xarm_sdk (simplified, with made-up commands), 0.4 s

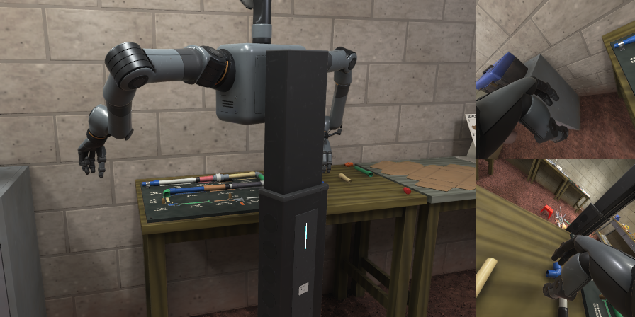R 180 -529 79, -2 0 -100, -71 71 1, 50, tips 17 13 123, 27 80 125, 6 80 125, -13 40 67. L 385 456 183, 0 1 -100, -99 -14 0, 56, tips 16 -11 123, 27 -83 124, 6 -83 124, -13 -40 67. Base. Camera -956 924 543, 75 -62 -23, -63 -77 0
right.set_servo_cartesian([179.6, -528.9, 79.1, 179.2, -0.8, -134.9])
right.set_gripper_position(445)
right.move_thumb(17.1, 13.2, 123.3)
right.move_index(26.5, 79.8, 125.1)
right.move_middle(5.6, 80.1, 124.8)
right.move_ring(-13.1, 40.2, 66.6)
left.set_servo_cartesian([385.3, 455.5, 183.5, -180.0, 0.7, -82.1])
left.set_gripper_position(496)
left.move_thumb(16.4, -10.8, 123.1)
left.move_index(26.9, -83.3, 124.2)
left.move_middle(5.6, -83.4, 124.3)
left.move_ring(-13.1, -40.1, 66.7)
base.move(0.0, 0.0, 0.0)

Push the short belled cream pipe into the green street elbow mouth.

right.set_servo_cartesian([170.4, -552.0, 78.7, 179.5, -0.6, -151.2])
right.set_gripper_position(447)
right.move_thumb(17.0, 13.4, 123.3)
right.move_index(26.3, 79.8, 125.1)
right.move_middle(5.6, 79.9, 124.7)
right.move_ring(-13.4, 40.9, 65.9)
left.set_servo_cartesian([385.0, 455.1, 183.8, -180.0, 0.7, -82.1])
left.set_gripper_position(499)
left.move_thumb(16.3, -10.7, 123.1)
left.move_index(27.3, -83.3, 124.3)
left.move_middle(5.6, -83.7, 124.3)
left.move_ring(-13.1, -40.1, 66.8)
